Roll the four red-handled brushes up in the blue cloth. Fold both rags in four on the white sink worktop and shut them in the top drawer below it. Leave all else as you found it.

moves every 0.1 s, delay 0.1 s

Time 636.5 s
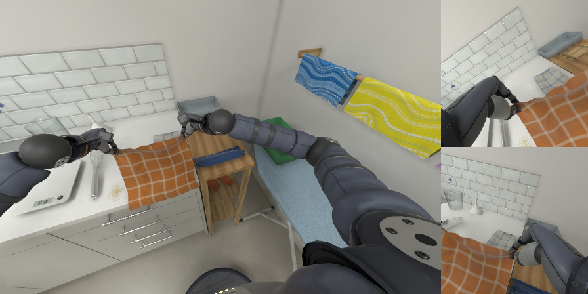C546 R464599362449586505467475591000t511541625i517550625m506545563r490543556l478541551e576584325 L407599342504596528533525409000t515462625i517449626m506455563r490457556l478459551e371577238 E480546

R496511513502500501500 L496511512502500501500
R496510512 L496510512502500501500
R496510512501500501500 L496510512
R496510511 L496510511501500500500
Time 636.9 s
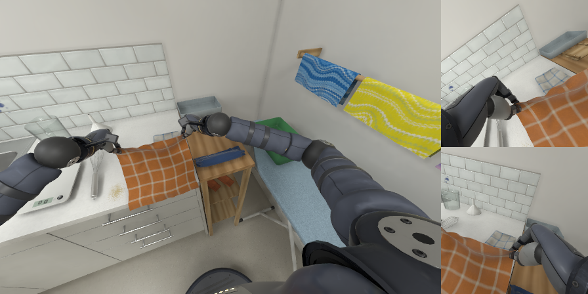C546 R462604368448585507467473590000t511541625i517550625m506545563r490543556l478541551e574587325 L405604347504595530533527409000t515462625i517449626m506455563r490457556l478459551e373580240 E480546

R496509510502500500500 L496509511502500501500
R496508509 L496508510
R497508509 L497508509
R498508509501500501500 L497508508501500500500
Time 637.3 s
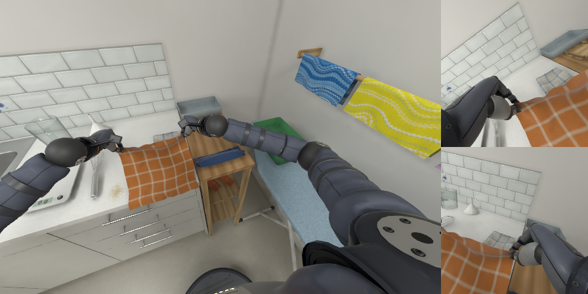C546 R460608372447585508467471590000t511541625i517550625m506545563r490543556l478541551e571588325 L404608352503595532532529410000t515462625i517449626m506455563r490457556l478459551e375582242 E480546

R497508509 L497508508
R497507508501501501500 L497507508501500500500
R497506507 L497506507501500501500
R499504504501500500500 L498504504
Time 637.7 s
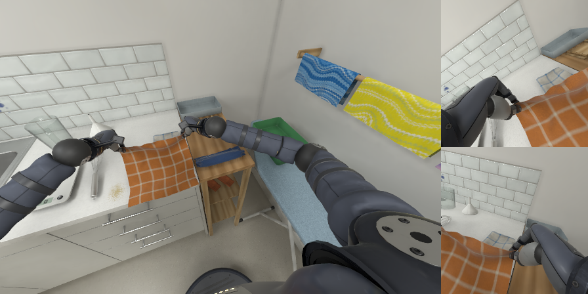C546 R459612376447584509468470590000t511541625i517550625m506545563r490543556l478541551e569590324 L402611356503594533532530410000t515462625i517448626m506455563r490457556l478459551e376584244 E480546

L500501502501500500500
hold
hold
hold
hold
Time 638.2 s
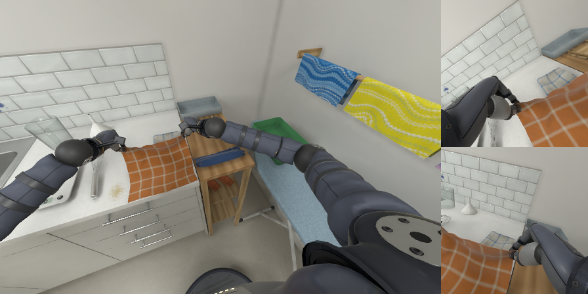C546 R459612377447584510468469589000t511541625i517550625m506545563r490543556l478541551e569590324 L402612357503594534532531411000t515462625i517449626m506455563r490457556l478459551e376585245 E480546

R500500501
R499500503e499496502 L499500501
R498499504 L499500503
R498499505 L498501506
R498501506 L498501507
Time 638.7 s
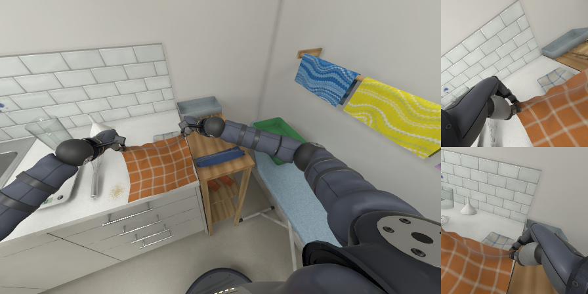C546 R458612378447584510468469589000t511541625i517550625m506545563r490543556l478541551e568589325 L402612358503594534532531411000t515462625i517449626m506455563r490457556l478459551e377585245 E480546

R498501507 L498501506
R497500507 L498500506
R498500506 L498500505
R499500504 L499501504
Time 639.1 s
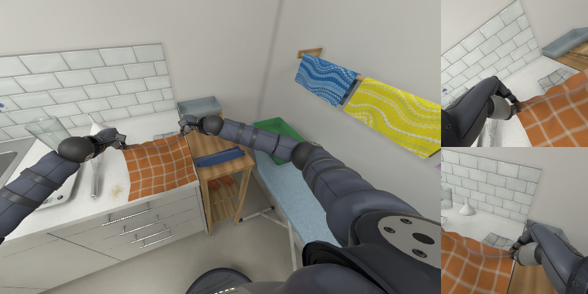C546 R457613381447584510468469589000t511541625i517550625m506545563r490543556l478541551e567589326 L401613360503594534532531410000t515462625i517449626m506455563r490457556l478459551e378585247 E480546

R501502499 L501502499
R502503495501501501500 L502503494501499500500
R503504492 L503503491502499501500
R503503490502500501500 L503503491
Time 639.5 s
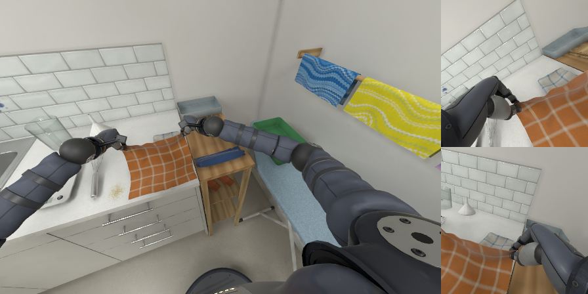C546 R458614380446584511468468589000t511541625i517550625m506545563r490543556l478541551e567590325 L401614359502594534533532411000t515462625i517449626m506455563r490457556l478459551e378586246 E480546

R504504491 L503504491501500500500
R503504491502500501500 L503505491502500500500
R503505490 L504505490502500501500
R504505489502500500500 L504505489502500501500e496500491
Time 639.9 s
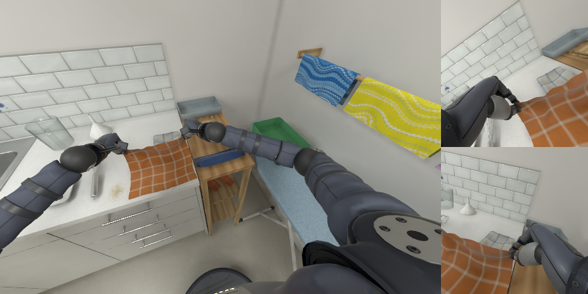C546 R459616376445583513469465588000t511541625i517550625m506545563r490543556l478541551e570593322 L402616355501593537532535412000t515462625i517448626m506455563r490457556l478459551e377588242 E480546

R504506489502500500500 L504505489e496501490
R504507489502500501500 L504506488502501501500e498504489
R504507488502500501500 L504507488502500501500e499506488
R505507487503500501500 L505508488503500501500e499505488
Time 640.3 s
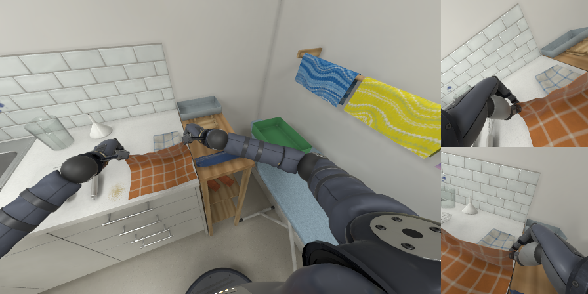C546 R461618372445582515469463587000t511541625i517550625m506545563r490543556l478541551e572596320 L404618351500592540531537413000t515462625i517448626m506455563r490457556l478459551e376588238 E480546

R505508486503500501500 L505508487503500501500
R505509486503500501500 L505509486503500501500
R505509486503500502500 L505509486503500501500
R505509486503500502500e509509490 L505509486503500501500
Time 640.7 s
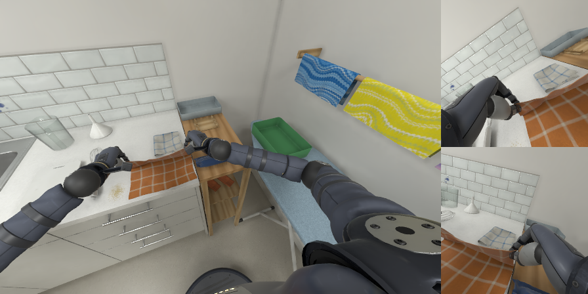C546 R463621366443580519470458586000t511541625i517550625m506545563r490543556l478541551e575601316 L406622346499590543531542415000t515462625i517448626m506455563r490457556l478459551e375591233 E480546

R505510487503500501500 L505509486503500501500
R504510487504500501500 L505510487503500501500
R504510486503499501500 L505510487503500501500
R504510487503500501500 L504510487503500502500
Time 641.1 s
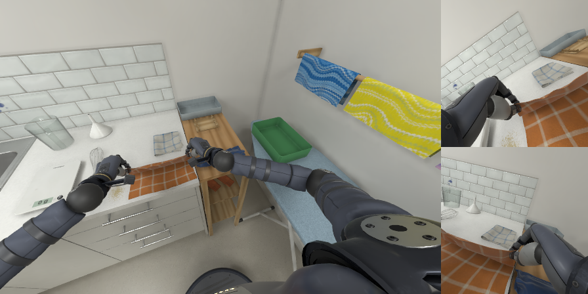C546 R465626360442578523470453583000t511541625i517550625m506545563r490543556l478541551e579606310 L408626339497588548531547417000t515462625i517448626m506455563r490457556l478459551e376595225 E480546

R505510489503500501500 L504510488503500502500
R504510489503500501500 L504511489503500501500
R504510489503500501500 L504510489503500501500
R503509489503500501500 L504509490503500501500
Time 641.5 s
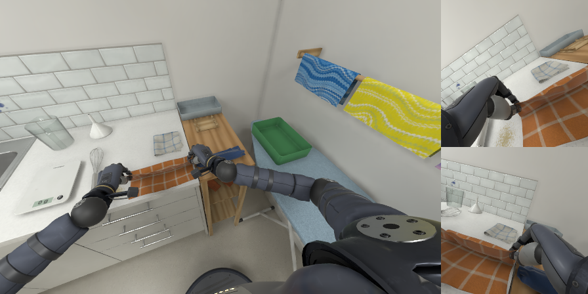C546 R467630355441576526471449581000t511541625i517550625m506545563r490543556l478541551e581610304 L410630334495585552529551419000t515462625i517448626m506455563r490457556l478459551e377598220 E480546

R503509491503500501500 L504509491503500501500
R503509491502500501500 L503509491
R503509492502500501500 L503509492502500501500
R503508492503500501500 L503509492503500501500
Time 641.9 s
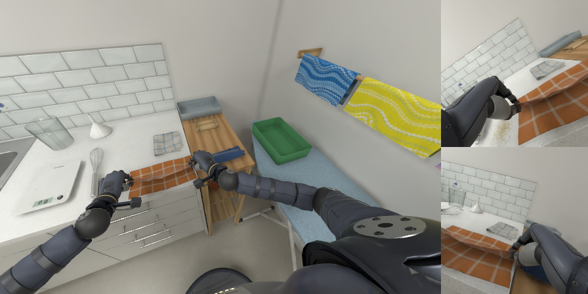C546 R468634352440575529471446579000t511541625i517550625m506545563r490543556l478541551e583613300 L411634331494584554529554421000t515462625i517448626m506455563r490457556l478459551e378600217 E480546

R503508493503500501500 L503508493e502503493
R502508493502500501500 L503507493502500501500e501502494
R502508494502500501500 L502508494503500501500
R502507495502500501500 L502508494
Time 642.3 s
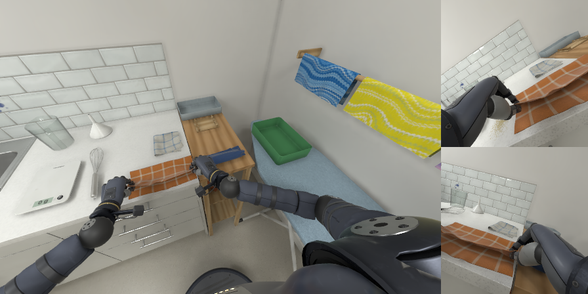C546 R469637349439573532472443577000t511541625i517549625m506545563r490543556l478541551e584616295 L412637328493581558528557423000t515461625i517448626m506455563r490457556l478459551e379601214 E480546

R502505496 L501505496501500500500
L501501499
R500500500
hold
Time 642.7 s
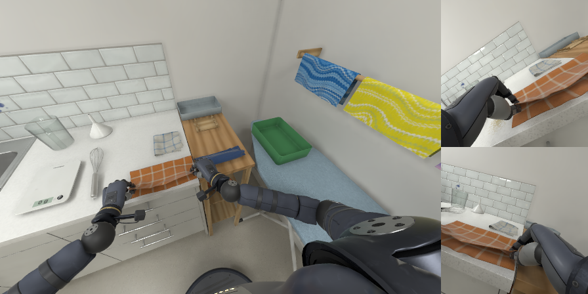C546 R470639348438572533472442576000t511541625i517549625m506545563r490543556l478541551e584618292 L413638327493580559528558424000t515461625i517448626m506455563r490457556l478459551e380603212 E480546

hold
hold
R501500498501500501500 L500500498501500500500
R501500497502500501500e502501497 L501501497502500501500
R501501496502500501500 L501501496502500501500
